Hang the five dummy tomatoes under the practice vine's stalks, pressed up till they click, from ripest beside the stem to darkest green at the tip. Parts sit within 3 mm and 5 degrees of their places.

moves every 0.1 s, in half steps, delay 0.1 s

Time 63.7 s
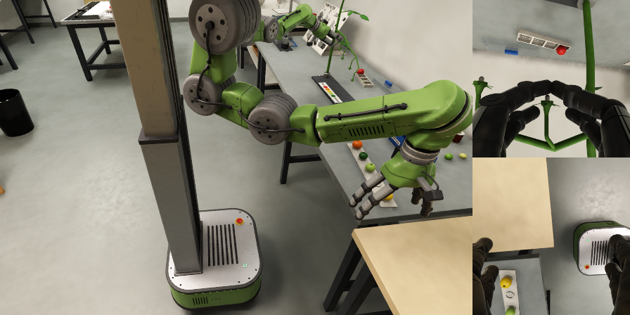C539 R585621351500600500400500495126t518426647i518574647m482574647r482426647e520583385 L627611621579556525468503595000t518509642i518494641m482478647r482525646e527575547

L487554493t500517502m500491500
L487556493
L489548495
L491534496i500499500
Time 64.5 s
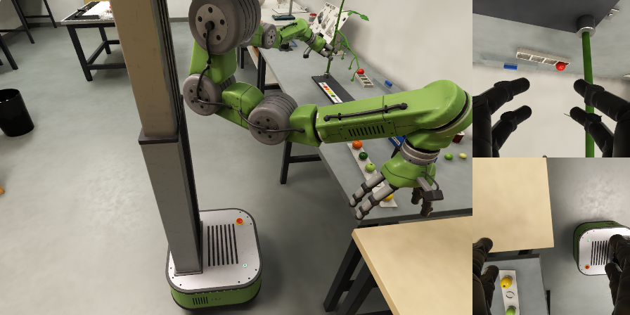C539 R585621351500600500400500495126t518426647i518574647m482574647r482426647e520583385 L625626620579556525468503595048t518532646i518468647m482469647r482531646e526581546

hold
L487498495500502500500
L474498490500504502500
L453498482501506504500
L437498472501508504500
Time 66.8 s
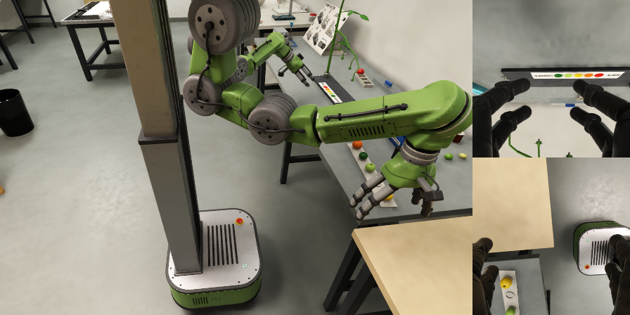C539 R585621351500600500400500495126t518426647i518574647m482574647r482426647e520583385 L589640572572569503496500600047t518531646i518468647m482469647r482531646e495601510

B496509496
B494515493
B492520490
B491524488
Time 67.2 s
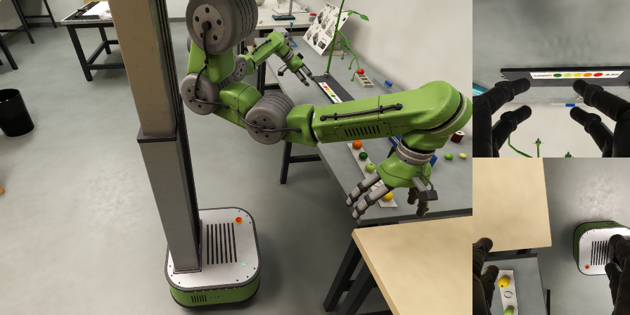C539 R582622353500600500400500496126t518426647i518574647m482574647r482426647e518582388 L589640573572569502497500600047t518531646i518468647m482469647r482531646e494601513

B489529486
B487534483
B485538480
B484542479
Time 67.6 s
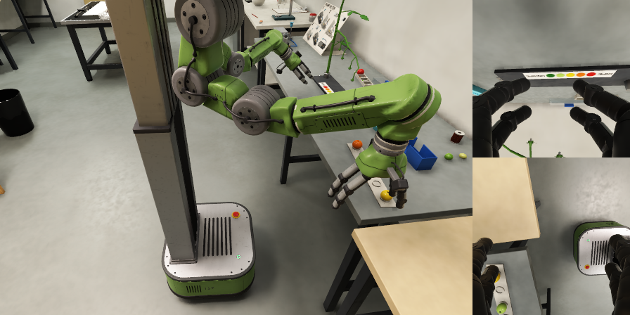C539 R573621360500600500400500500126t518426647i518574647m482574647r482426647e510582397 L588640580572569499501500600047t518531646i518468647m482469647r482531646e491601523

B482546477
B481551475
B480554473
B478557472
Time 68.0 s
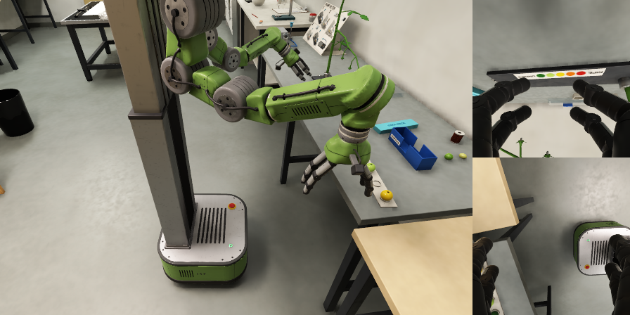C539 R558621371500600500400500507126t518426647i518574647m482574647r482426647e497582413 L588640590572569495508500600047t518531646i518468647m482469647r482531646e488601540

B477560471
B476563469
B476566467
B475567467
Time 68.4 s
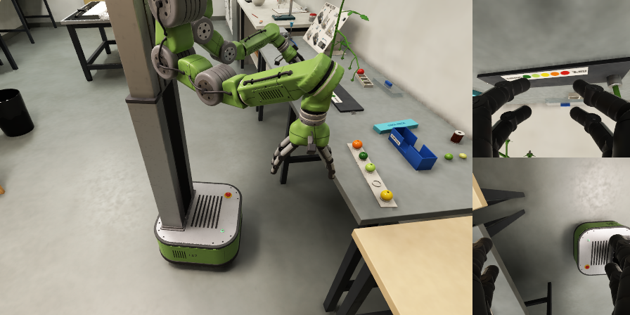C539 R540621388500600500401500515126t518426647i518574647m482574647r482426647e483583435 L589640604571569488516500599047t518531646i518468647m482469647r482531646e484601562

B474569466
B474571465
B474572464
B473573464
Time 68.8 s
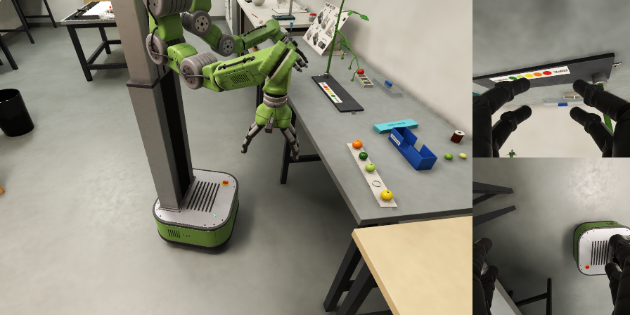C539 R521621409500600500403500525126t518426647i518574647m482574647r482426647e469583461 L591640619570569481526500597047t518531646i518468647m482469647r482531646e483601588

B473573464
B473573464
B473573464
B473573464
